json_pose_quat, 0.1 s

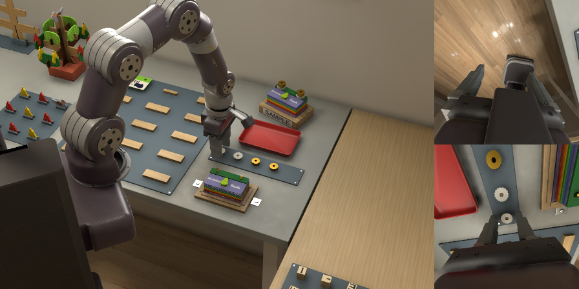R 216 -519 22, 1 0 -100, -70 71 -1, 40. L 451 236 100, 0 0 -100, 0 -100 0, 94. Base. Camera -987 -96 1235, 69 -24 -69, -35 -94 -3
{"right": {"position": [0.216, -0.519, 0.022], "rotation": [0.002, -0.381, 0.925, -0.002], "gripper": 0.040}, "left": {"position": [0.451, 0.236, 0.100], "rotation": [0.001, -1.000, 0.000, 0.001], "gripper": 0.094}, "base": [0.000, 0.000, 0.000]}

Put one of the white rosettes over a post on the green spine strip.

{"right": {"position": [0.216, -0.520, 0.022], "gripper": 0.020}, "left": {"rotation": [0.000, -1.000, 0.000, 0.001]}}
